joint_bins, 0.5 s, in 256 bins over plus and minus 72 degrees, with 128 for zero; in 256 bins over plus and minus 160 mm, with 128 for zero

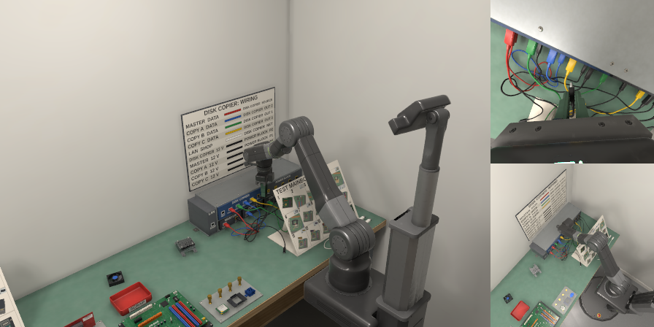R joints 7 52 64 0 63 -36, 662 -137 143, 2 1 -100, 48 -87 0, 10. Torso joints 536. Base. Camera -664 1061 1189, 69 -57 -44, -65 -76 -4

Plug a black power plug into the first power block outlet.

130 128 129 131 125 129 0 128 128 128 128
